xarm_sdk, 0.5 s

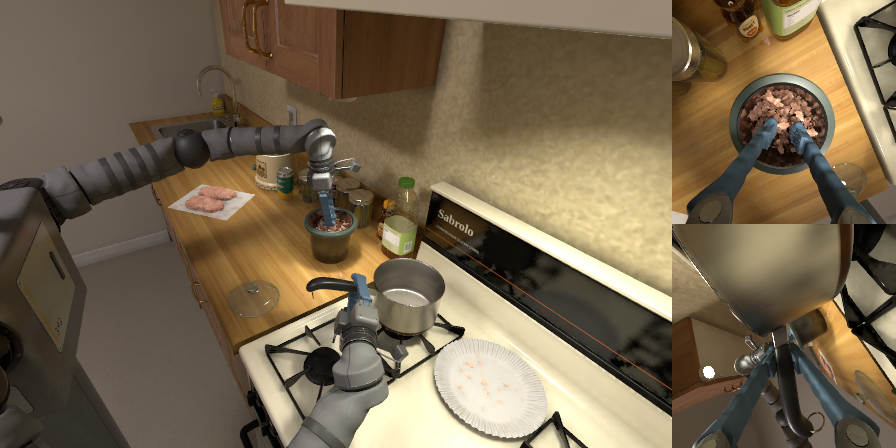R 660 -107 151, 45 89 -7, -29 8 -95, 10. L 728 194 134, 12 -7 -99, -50 -87 0, 22. Camera 355 -624 704, 36 75 -55, 91 -42 2
right.set_servo_cartesian([660.4, -106.8, 151.4, -93.9, 17.2, -27.7])
right.set_gripper_position(72)
left.set_servo_cartesian([728.1, 193.9, 134.0, 180.0, -8.2, -30.0])
left.set_gripper_position(154)

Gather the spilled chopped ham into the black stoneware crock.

right.set_servo_cartesian([660.1, -106.7, 152.6, -93.8, 16.4, -27.7])
right.set_gripper_position(2)
left.set_servo_cartesian([727.4, 194.1, 156.2, 180.0, -8.2, -30.0])
